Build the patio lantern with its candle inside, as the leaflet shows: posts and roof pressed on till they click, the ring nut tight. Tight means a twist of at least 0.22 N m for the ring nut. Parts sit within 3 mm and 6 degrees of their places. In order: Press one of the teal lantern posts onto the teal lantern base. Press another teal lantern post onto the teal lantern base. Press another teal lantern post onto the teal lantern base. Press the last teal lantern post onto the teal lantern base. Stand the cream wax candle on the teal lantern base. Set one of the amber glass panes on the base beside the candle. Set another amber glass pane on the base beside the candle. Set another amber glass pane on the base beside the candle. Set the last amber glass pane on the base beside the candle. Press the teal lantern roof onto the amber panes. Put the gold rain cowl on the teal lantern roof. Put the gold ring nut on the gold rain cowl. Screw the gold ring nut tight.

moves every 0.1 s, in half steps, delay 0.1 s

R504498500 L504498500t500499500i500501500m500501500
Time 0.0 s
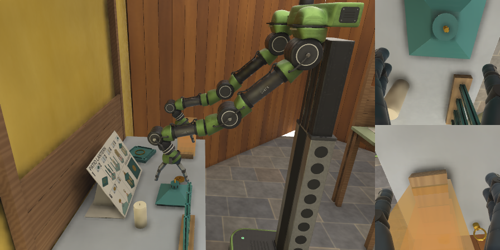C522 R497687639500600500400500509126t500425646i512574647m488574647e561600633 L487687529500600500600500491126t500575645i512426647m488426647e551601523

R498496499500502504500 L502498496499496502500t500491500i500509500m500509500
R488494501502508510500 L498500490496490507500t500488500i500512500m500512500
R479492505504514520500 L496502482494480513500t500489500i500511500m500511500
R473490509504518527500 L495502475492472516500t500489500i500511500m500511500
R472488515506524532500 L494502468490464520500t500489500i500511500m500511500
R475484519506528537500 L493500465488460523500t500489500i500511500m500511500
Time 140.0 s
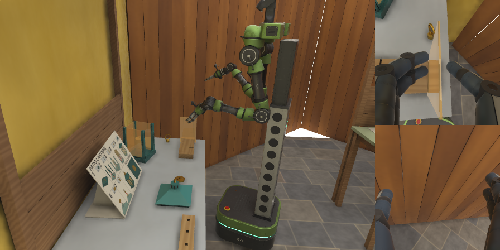C522 R561623840463537585580467550126t500425646i512574647m488574647e647647754 L509675703434574516514491599025t500522646i512480646m488480647e624643648

Lt500476494i500524490m500524490
Li500523489m500523489
Lt500485494i500519488m500519488
Lt500478490i500521487m500521487
Li500521486m500521486
Li500521486m500521486
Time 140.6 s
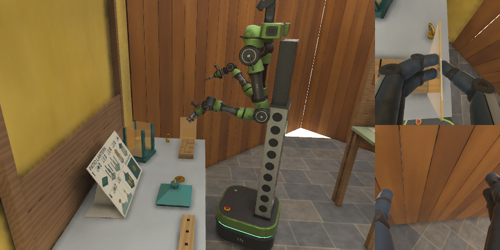C522 R561623840463537585580467550126t500425646i512574647m488574647e647647754 L509675703434574516514491599000t500508645i512494642m488494642e624643648

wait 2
L503492499
L503482499
L503458499
L503436499
L503422499
L503422499
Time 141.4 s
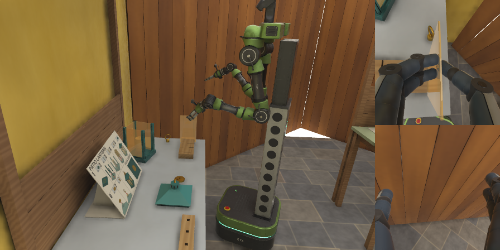C522 R561623840463537585580467550126t500425646i512574647m488574647e647647754 L509669703434573516514491599000t500508645i512494642m488494642e623643648

L501442498
L501466498
hold
hold
hold
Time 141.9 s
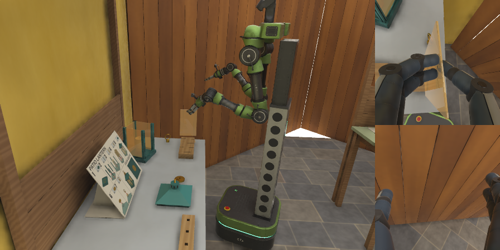C522 R561623840463537585580467550126t500425646i512574647m488574647e647647754 L509660703434574516514491599000t500508645i512495641m488494641e622644649

hold
L500476496503494499500
L494452490506488501500
L479428479511478501500
L462418465514468503500
L441412448514460503500
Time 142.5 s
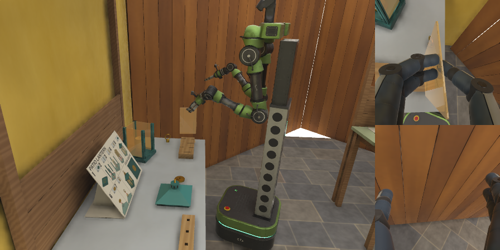C522 R561623840463537585580467550126t500425646i512574647m488574647e647647754 L507653701433573514507488599000t500508645i512495641m488495641e619644650

L423410435512456504500
L411412424508454502500
L405416417504452502500
L401422412502452501500
L400426410500452500500
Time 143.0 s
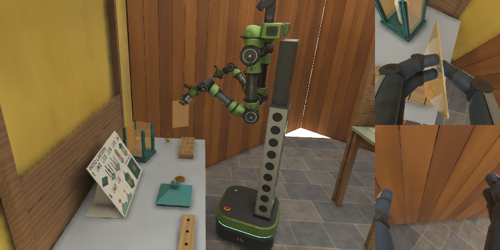C522 R561623840463537585580467550126t500425646i512574647m488574647e647647754 L491637688430572498478481596000t500508645i512495641m488495641e602647656

L400426410500454500500
L398428409499454502500
L398430409499454502500
L398432409499454502500
L396432408499452502500
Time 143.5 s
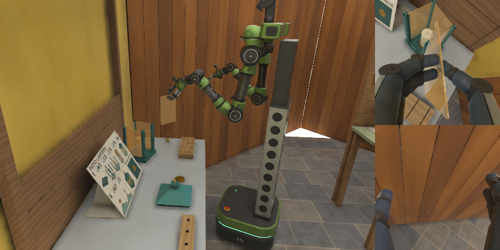C522 R561623840463537585580467550126t500425646i512574647m488574647e648647754 L470624670434572477450481584000t500508645i512495641m488495641e576645660

L396436408500452500500
L397446410500450500500
L402458415499448502500
L419484430497450501500
L437508446497456501500
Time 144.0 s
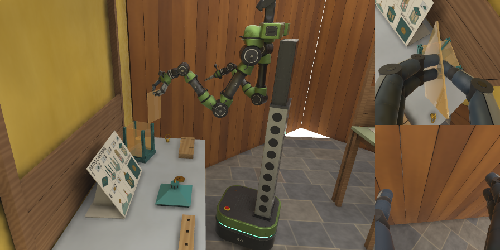C522 R561623840463537585580467550126t500425646i512574647m488574647e648647754 L450613652446572457425481563000t500508645i512495641m488495641e553636660

L462532465497466501500
L480544481499478502500
L492538494
hold
hold
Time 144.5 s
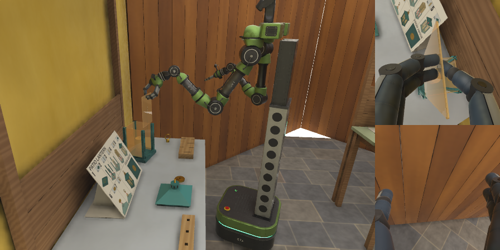C522 R561623840463537585580467550126t500425646i512574647m488574647e648647754 L443619645455572447414481548000t500508645i512495641m488495641e552635661

hold
hold
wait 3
L504496500
L506496501
hold
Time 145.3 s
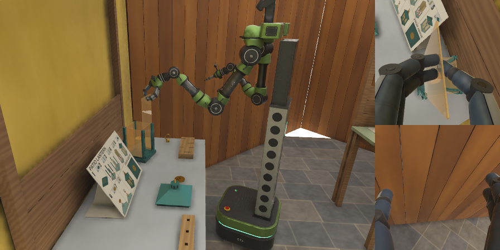C522 R561623840463537585580467550126t500425646i512574647m488574647e648647754 L443620646455572447414481548000t500508645i512495641m488495641e552635661

hold
hold
hold
L503500499
L503506499
L503510499
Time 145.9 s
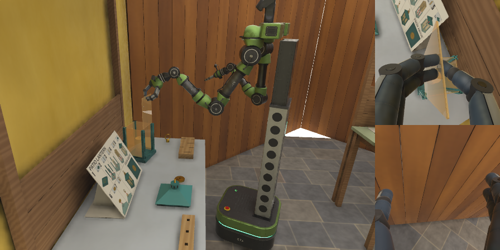C522 R561623840463537585580467550126t500425646i512574647m488574647e648647754 L443621646455572447414481548000t500508645i512495641m488495641e552636661

L503512499
L503512499
L504512500
L504512500
L504512500
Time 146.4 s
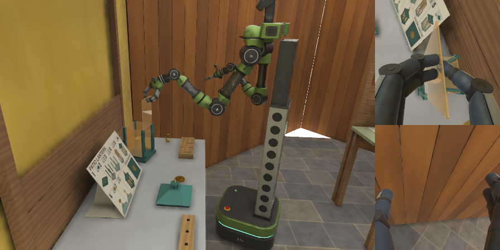C522 R561623840463537585580467550126t500425646i512574647m488574647e648647754 L443623645455572447414481548000t500508645i512495641m488495641e554636661

hold
hold
L502500501
L502498501
hold
hold
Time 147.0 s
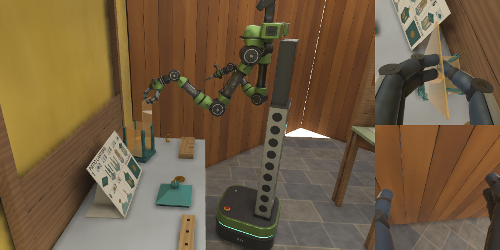C522 R561623840463537585580467550126t500425646i512574647m488574647e648647754 L443625646455572447414481548000t500508645i512495641m488495641e555637661

L503520499
L503546499
L503584499
L504610500
L504632500
L504640502
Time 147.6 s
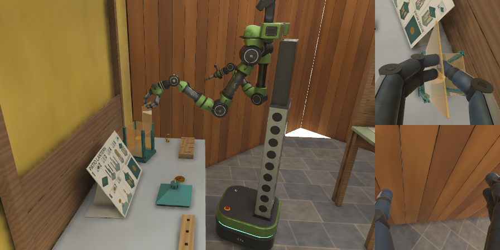C522 R561623840463537585580467550126t500425646i512574647m488574647e648647754 L443638645455572447414481547000t500508645i512495641m488495641e562640660

L504642502
L504636502
L504616500
L504594500
L504566500
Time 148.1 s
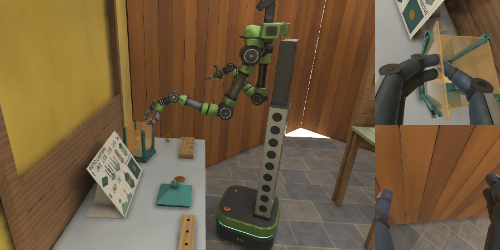C522 R561623840463537585580467550126t500425646i512574647m488574647e648647754 L443664646455572447414481547000t500508645i512495641m488495641e569642660

L504544500
L502522501
L502510501
hold
hold
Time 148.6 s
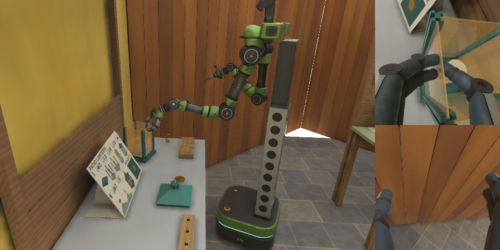C522 R561623840463537585580467550126t500425646i512574647m488574647e648647754 L443672645455572447414481548000t500508645i512495641m488495641e569643659

hold
Lt500488495i500511494m500511494
Lt500499500i500501500m500501500
Lt500501500i500499500m500499500
L503500499t500502500i500497500m500497500
Lt500503499i500496500m500496500
Lt500507499i500490502m500490502
Lt500520500i500482504m500482504
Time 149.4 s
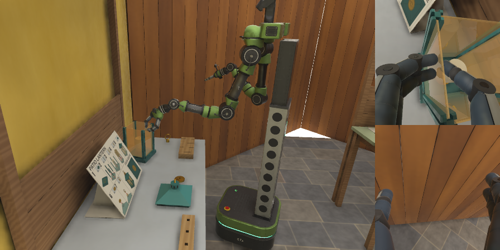C522 R561623840463537585580467550126t500425646i512574647m488574647e648647754 L443672646455572447414481548007t500513645i512490642m488489642e569643659

Lt500525500i500474504m500474504
Lt500528500i500470503m500470503
Lt500525500i500472503m500472503
Lt500528500i500469501m500471501
Lt500529500i500472501m500469500
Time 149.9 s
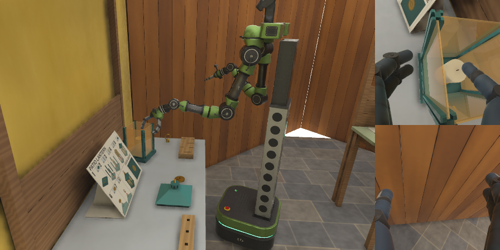C522 R561623840463537585580467550126t500425646i512574647m488574647e648647754 L443672646455572447414481548087t500552646i512449648m488449648e569643659

Li500481499
L502488501t500494500i500507498m500507498
L503466499t500489499i500508498m500510499
L505438494501500498500i500508499m500509499
L509412482502500496500t500491499i500510499m500508499
